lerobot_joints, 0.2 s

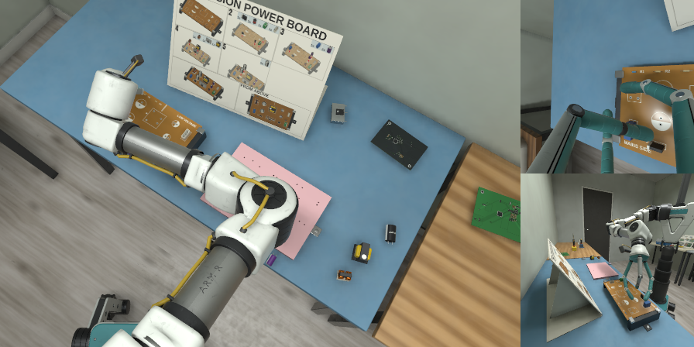R joints 67 37 -84 102 40 -54 -128, 724 -32 109, 56 32 -76, -71 -29 -64, 58, tips 0 54 154, 23 14 200, -23 13 200. Torso joints 351. Base. Camera 167 -386 983, 34 -2 -94, 1 -100 3
{"j1.pos": 67.0, "j2.pos": 36.8, "j3.pos": -84.1, "j4.pos": 102.4, "j5.pos": 40.1, "j6.pos": -54.4, "j7.pos": -128.2, "grip.pos": 33, "thumb_x.pos": 0.0, "thumb_y.pos": 53.6, "thumb_z.pos": 153.9, "index_x.pos": 23.1, "index_y.pos": 13.8, "index_z.pos": 199.6, "middle_x.pos": -22.5, "middle_y.pos": 13.4, "middle_z.pos": 199.7, "t1.pos": 351.3, "forward.pos": 0.0, "left.pos": 0.0, "turn_left.pos": 0.0}

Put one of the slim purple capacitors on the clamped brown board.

{"j1.pos": 67.0, "j2.pos": 36.8, "j3.pos": -84.1, "j4.pos": 102.3, "j5.pos": 40.2, "j6.pos": -54.3, "j7.pos": -128.3, "grip.pos": 33, "thumb_x.pos": 0.0, "thumb_y.pos": 53.7, "thumb_z.pos": 153.8, "index_x.pos": 23.0, "index_y.pos": 14.5, "index_z.pos": 200.1, "middle_x.pos": -22.6, "middle_y.pos": 13.6, "middle_z.pos": 199.6, "t1.pos": 351.3, "forward.pos": 13.5, "left.pos": 61.8, "turn_left.pos": -5.5}
